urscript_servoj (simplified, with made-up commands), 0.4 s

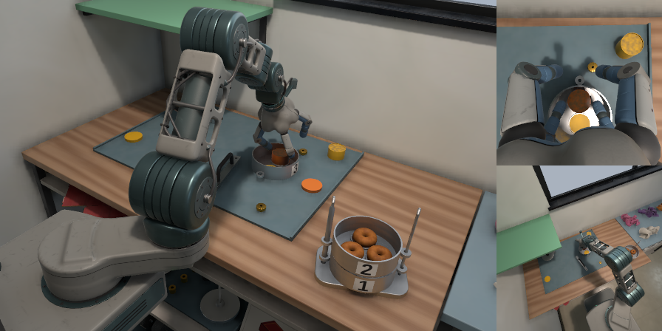R joints 45 -57 31 98 7 22 144, 709 -39 75, 49 0 -87, -63 -70 -34, 84, tips 0 -51 158, 51 0 158, 0 52 157, -51 0 158. Torso joints 584. Base. Camera -223 -524 667, 70 46 -55, 56 -83 2
servoj([0.7838, -0.9981, 0.5485, 1.7022, 0.1167, 0.3913, 2.5094])
rq_move(122)
set_thumb([0.000, -0.051, 0.158])
set_index([0.051, 0.000, 0.158])
set_middle([0.000, 0.052, 0.157])
set_ring([-0.051, 0.000, 0.158])
set_torso([0.584])
set_base([0.000, 0.000, 0.0000])

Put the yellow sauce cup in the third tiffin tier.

servoj([0.7711, -0.9812, 0.4896, 1.6811, 0.1193, 0.4714, 2.4967])
set_middle([0.000, 0.052, 0.158])
set_ring([-0.052, 0.000, 0.157])
